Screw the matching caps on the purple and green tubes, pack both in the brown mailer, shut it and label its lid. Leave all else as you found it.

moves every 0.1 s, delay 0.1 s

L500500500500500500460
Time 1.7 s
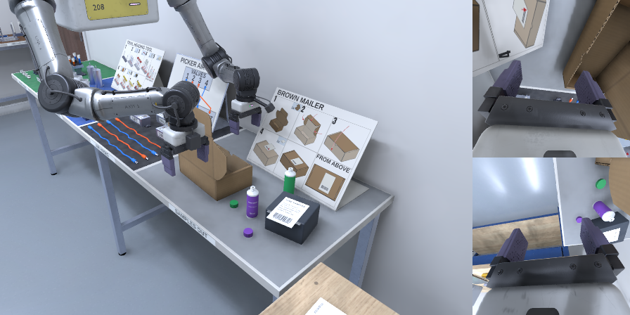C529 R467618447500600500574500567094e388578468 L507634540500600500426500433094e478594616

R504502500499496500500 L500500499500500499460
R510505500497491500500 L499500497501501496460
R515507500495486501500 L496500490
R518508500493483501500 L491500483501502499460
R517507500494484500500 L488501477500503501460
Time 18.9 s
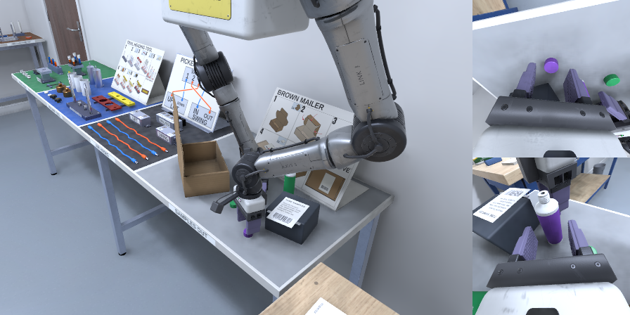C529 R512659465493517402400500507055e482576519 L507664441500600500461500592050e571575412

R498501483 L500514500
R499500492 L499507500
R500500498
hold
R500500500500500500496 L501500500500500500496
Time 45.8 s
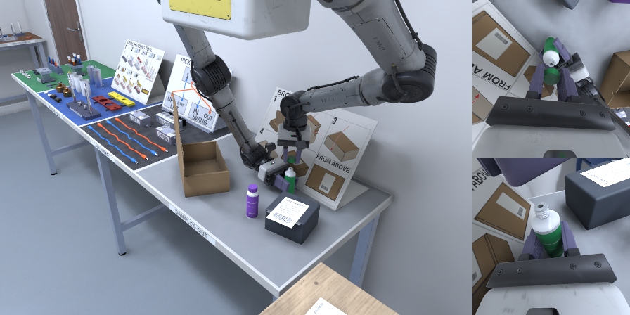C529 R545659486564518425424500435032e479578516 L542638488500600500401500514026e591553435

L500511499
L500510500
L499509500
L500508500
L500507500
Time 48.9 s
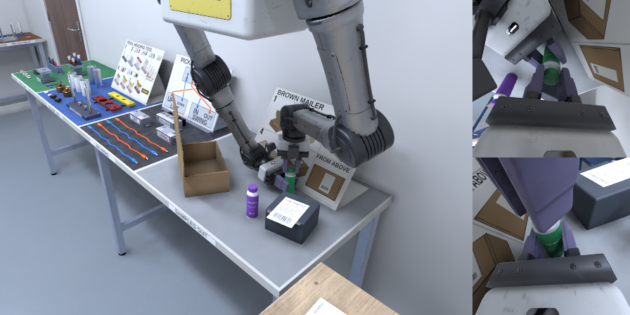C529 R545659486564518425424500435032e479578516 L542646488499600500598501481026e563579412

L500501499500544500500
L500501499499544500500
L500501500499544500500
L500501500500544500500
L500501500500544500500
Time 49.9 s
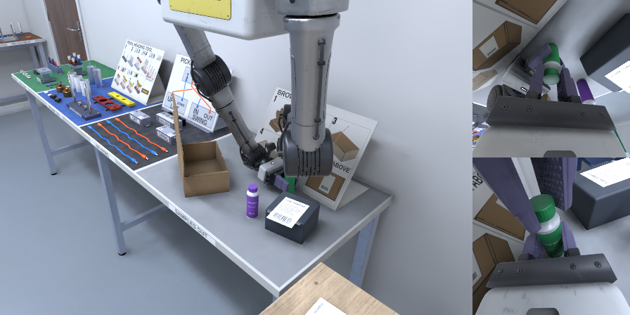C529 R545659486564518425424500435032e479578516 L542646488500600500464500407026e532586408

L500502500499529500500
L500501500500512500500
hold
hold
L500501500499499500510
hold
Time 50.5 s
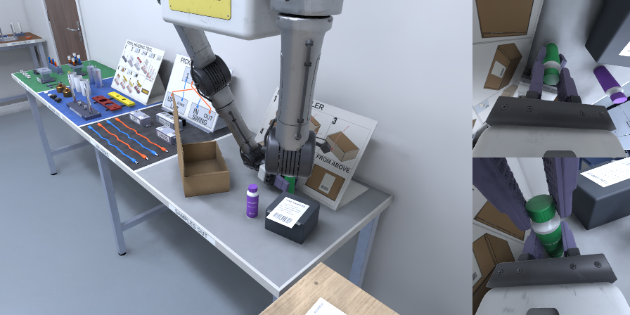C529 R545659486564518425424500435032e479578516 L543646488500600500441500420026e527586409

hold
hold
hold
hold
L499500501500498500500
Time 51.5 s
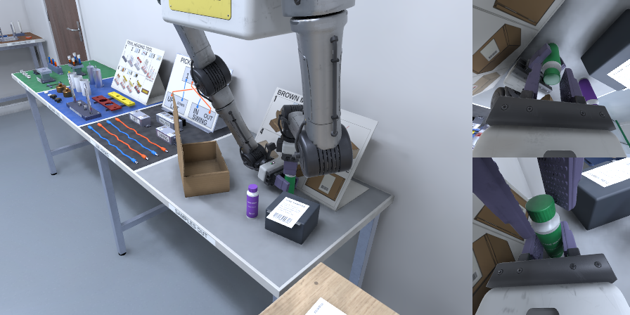C529 R545659486564518425424500435032e479578516 L543647488501600500484500401036e546584408

L499500500500446501500
L501500500500446501500
L501500500500447500500
L501500500500447500500
L500499500500447501500e523488511
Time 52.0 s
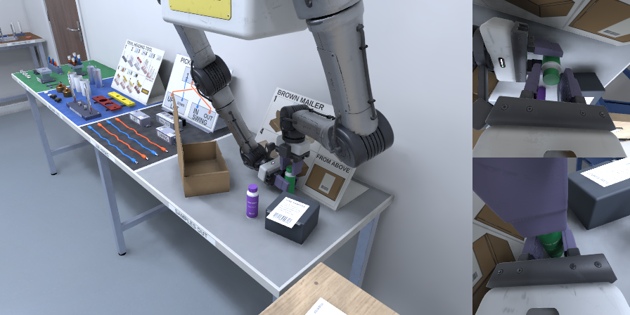C529 R545659486564518425424500435032e479578516 L542647488500600500575500434036e564578412

L501500500500447501500
L499500500500447501500
L500499501500447500500
L500499500500447500500
L500500500500447500500
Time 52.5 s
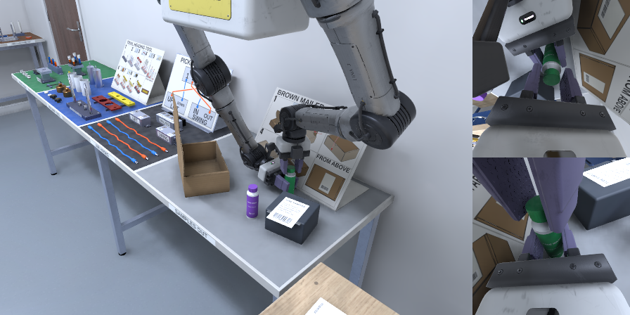C529 R545659486564518425424500435032e479578516 L542647488500600500596500528036e576571420

L500500500500448500500e514486515
L500500500500447501500
L500500500500447501500e510488514
L501500501500447500500
L499500500500447500500e509486517
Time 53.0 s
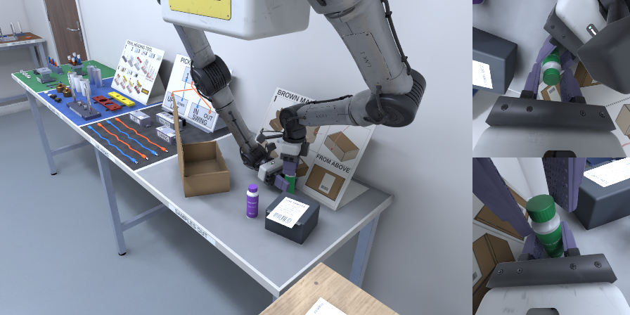C529 R545659486564518425424500435032e479578516 L543647488500600500528500596036e584563428

L500499500500447500500
L500499500500447500500
L500500501500447500500
L500500500500447501500e505483520
L500500500500447501500
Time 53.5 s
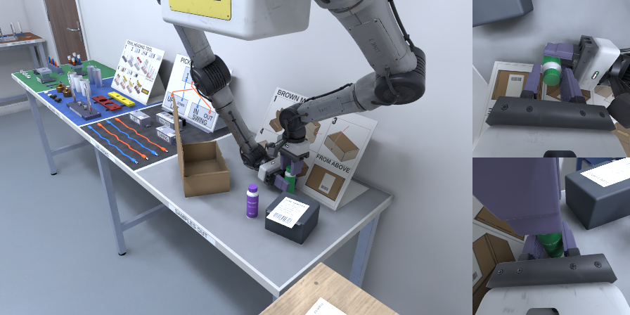C529 R545659486564518425424500435032e479578517 L542647488500600500435500576036e588554439

L500500499500449500500e501491510
L500499500500465500500
L500500499500486500500
hold
L500500501500500500496
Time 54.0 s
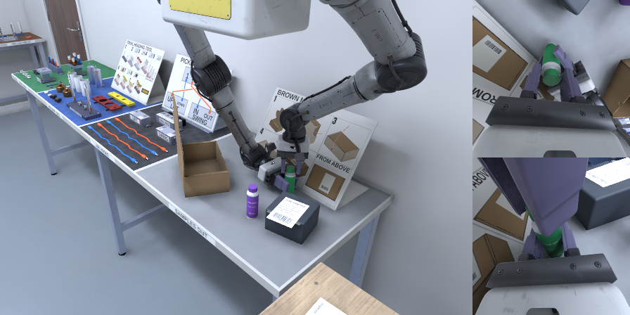C529 R545659485564518425424500435032e480578516 L542647488500600500401500514036e589549445

hold
L500500500
hold
hold
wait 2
L500500500500500500496
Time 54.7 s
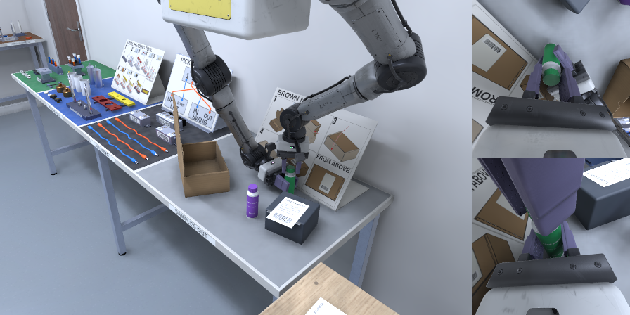C529 R545659486564518425424500435032e480578516 L542647488500600500401500514032e589549445

hold
L500500500500500500496
hold
L500500500500500500496
hold
L500500500500500500496
L500500500500502500500
L500500500500518500500e499509490
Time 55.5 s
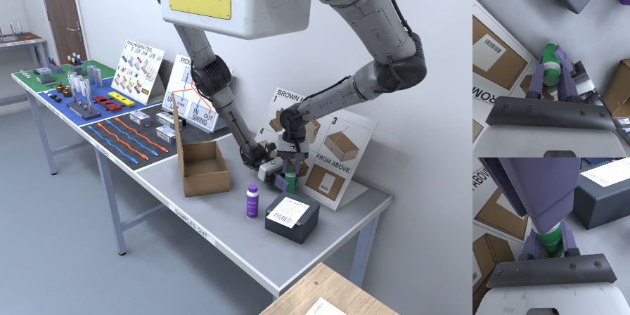C529 R545659486564518425424500435032e480578516 L542647488500600500401500514026e589549445

L500500500500538500500
L500500499500549500500
L500500500500551500500e494518478
L500500500500551500500
L500500500500551500500
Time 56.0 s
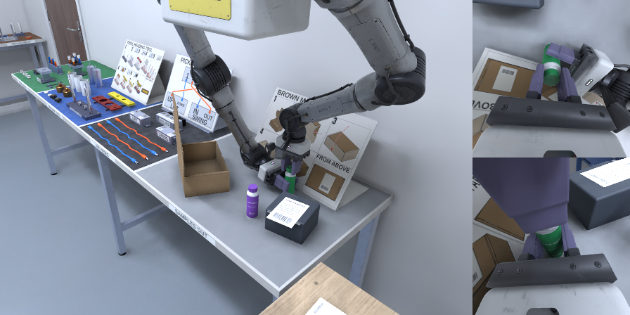C529 R545659486564518425424500435032e479578516 L542647488500600500431500572026e588556436

L500500500500551500500
L500500500500552500500e489518480
L500500500499552500500
L500500500499551500500
L500500500500551500500e484516483
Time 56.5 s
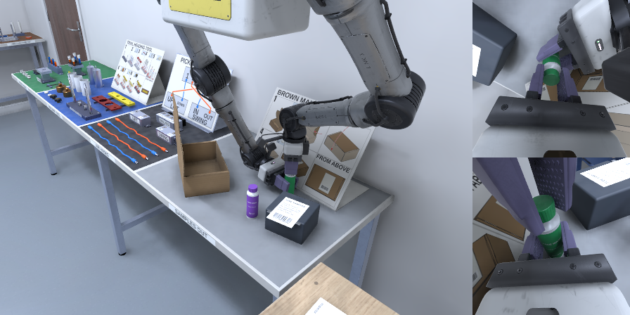C529 R545659485564518425424500435032e479578517 L542647488499600500521500598026e582565426

L500500499500551500500
L500500499499551500500
L500500500499551500500
L500499500500552500500e478515485
L499499499500552500500
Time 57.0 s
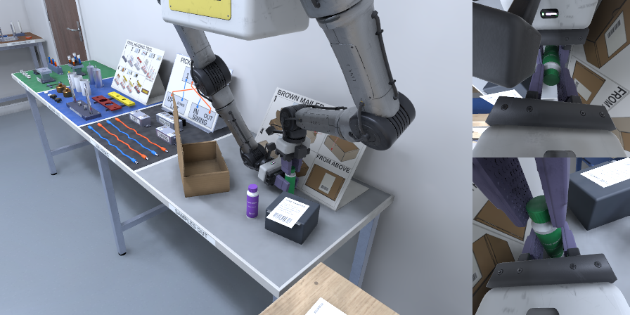C529 R545659486564518425424500435032e479578516 L543647488499600500592501539026e574573418

L499500499499551500500
L500499501499550500500
L500499500500534500500
L499500499500513500500
L500499500
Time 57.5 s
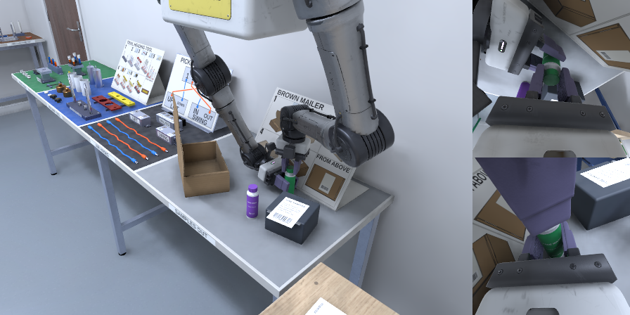C529 R545659485564518425424500435032e479578516 L542647488500600500589500455026e563579412

hold
L500499500500501500500
L499499500500513500500
L499499500499529500500e482507495
L499499500499537500500
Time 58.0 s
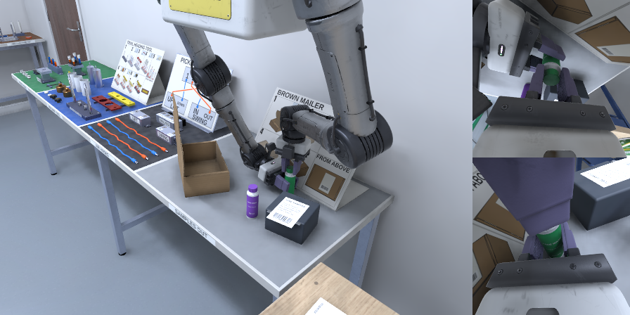C529 R545659485564518425424500435032e479578516 L543647488500600500584500446026e561580411

L499499499500539500500
L500499499500539500500
L500499500500540500500
L500499500500540500500e481505498
L500499500500539500500e487503499
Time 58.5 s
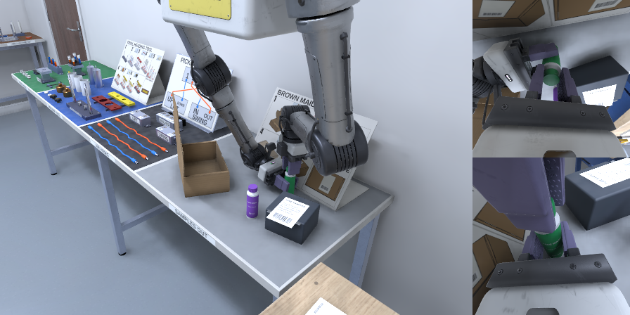C529 R545659485563518425423500436032e479578516 L542647488500600500528500404026e549584408

R500500500500500500500 L500500500500487500500e505499501
hold
L501500500
hold
hold
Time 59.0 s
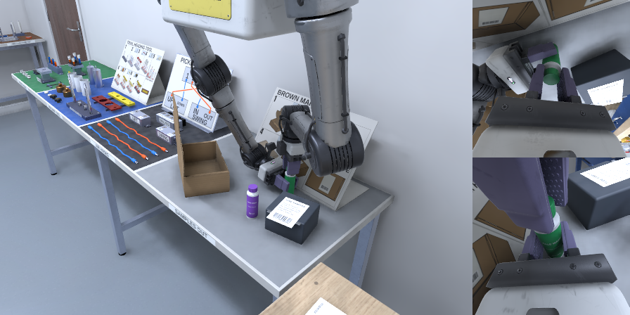C529 R545659486563518425424500436032e479578517 L542647488500600500524500403026e549584408

L501500500500514500505
L501500500500528500500e490502499
L500500500500534500500e493501500
L501500500500533499500e500500500
L501501500500522499500
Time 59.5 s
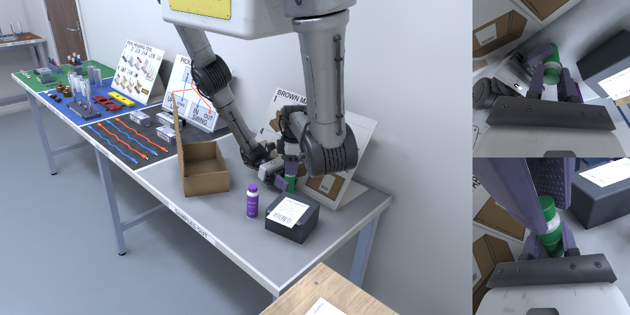C529 R544659485562518424422500437032e480578516 L542647488500600500486500401026e546584408

L500501500500509500505
hold
hold
hold
hold
hold
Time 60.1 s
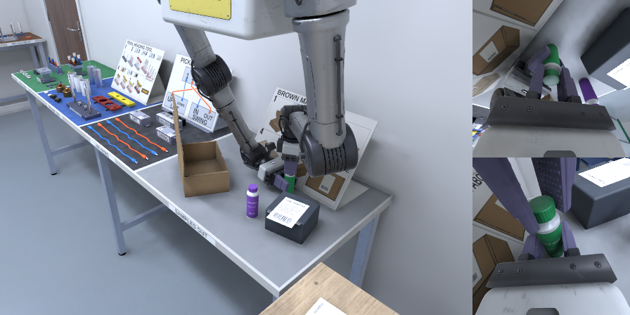C529 R544659486562517424423500437032e480578516 L543647488500600500473500404026e546584408

R501500500 L499501500500500500514
hold
L500500500
hold
hold
hold
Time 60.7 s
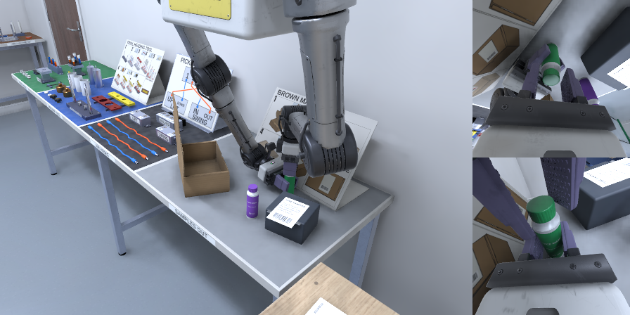C529 R545659486563518424423500436032e479578516 L542647488500600500473500404040e546584408

L500488500
L501477500
R501495500 L505472500501500499500
R499489500500500501500 L509474499501499498500
R493484504501499505500 L507479499500499500500
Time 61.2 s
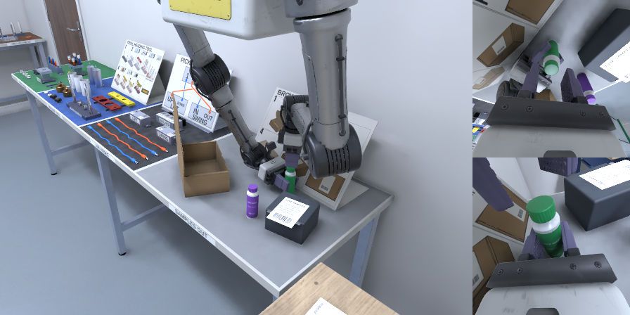C529 R545658485563518424423500436032e478578518 L544637488501600501473501404040e547584406

R486481507501499508500 L503485500e513497500
R477480510502499514500 L501491500499499501500e513497501
R470481512502497520500 Le507498501
R464481514503495525500 L500500500500500501500
R456481516505492531500
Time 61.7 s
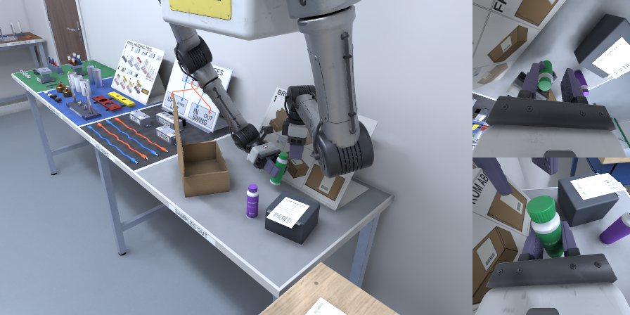C529 R533648490559536428428483432032e463569544 L545632487500600500475500403040e552583406

R450481518507488536500
R445483518509484539500
R442486518512482540500
R441489517515481539500e494470522
R440492517518480537500e488482512
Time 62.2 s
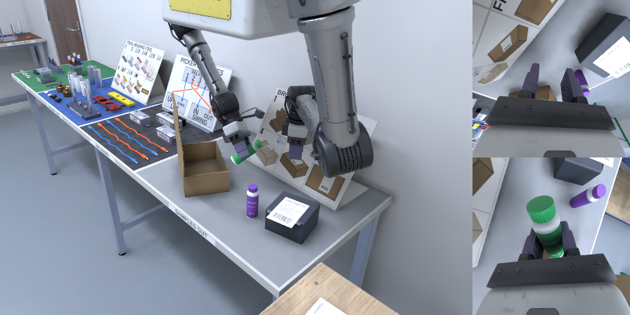C529 R505639500535581453472460412032e455546568 L545632487500600500475500403040e552583406

R438497514520481535500e489493505
R441501514521482532500e493501499
R447507511519485527500e496509495
R456513508516489521500e499514491
R473520505510494513500
